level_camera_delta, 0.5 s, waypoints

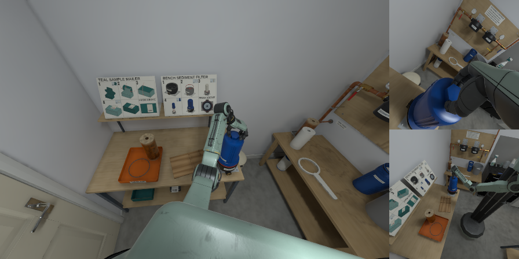R 262 637 569, 0 100 1, 100 0 8, 46, tips 21 26 148, 27 90 150, 5 91 150, -16 87 146. Base. Head -75 46. Camera 1020, 0 72 70, 100 0 0

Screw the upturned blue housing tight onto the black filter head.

R502502499499526500504t501497499i500501500m500502500r500502500 B500500500 E501500
